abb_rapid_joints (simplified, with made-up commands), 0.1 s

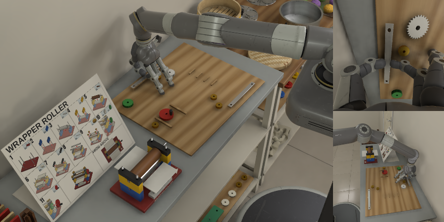R joints -16 87 -52 50 40 77 144, 779 -45 21, -1 0 -100, -98 20 1, 9, tips 0 -19 158, 30 108 169, 0 13 158, -30 108 170. Torso joints 912. Base. Camera -48 1265 1397, 34 -61 -71, -88 -47 -2
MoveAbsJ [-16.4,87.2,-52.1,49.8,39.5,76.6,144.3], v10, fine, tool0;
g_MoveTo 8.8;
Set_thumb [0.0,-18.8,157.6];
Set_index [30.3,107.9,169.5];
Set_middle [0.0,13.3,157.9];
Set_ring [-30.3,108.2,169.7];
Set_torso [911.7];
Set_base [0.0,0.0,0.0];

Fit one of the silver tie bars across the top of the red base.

MoveAbsJ [-19.0,83.3,-51.6,55.5,39.1,75.2,140.0], v300, fine, tool0;
g_MoveTo 0.0;
Set_thumb [0.0,-6.8,151.3];
Set_index [30.3,99.9,174.5];
Set_middle [0.0,-3.5,148.8];
Set_ring [-30.3,101.2,173.7];
